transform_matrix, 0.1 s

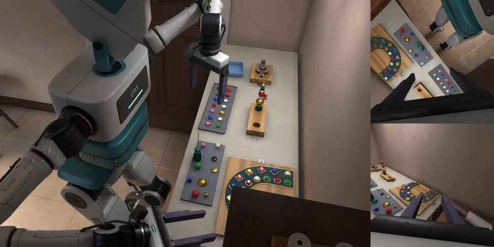R 483 -289 180, 73 61 -31, 64 -76 0, 60. L 339 163 245, 0 0 -100, -92 39 0, 115. Base. Camera 590 -728 990, -25 67 -70, 94 35 0
right matrix: 0.238 0.644 0.727 0.483 0.197 -0.765 0.613 -0.289 0.951 -0.003 -0.309 0.180; gripper: 0.060
left matrix: -0.392 -0.920 -0.002 0.339 -0.920 0.392 0.000 0.163 0.001 0.002 -1.000 0.245; gripper: 0.115
base: 0.000 0.000 0.000

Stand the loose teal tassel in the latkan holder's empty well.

right matrix: 0.237 0.645 0.727 0.483 0.197 -0.764 0.614 -0.290 0.951 -0.003 -0.308 0.180
left matrix: -0.392 -0.920 0.005 0.342 -0.920 0.392 0.001 0.122 -0.003 -0.004 -1.000 0.224; gripper: 0.107
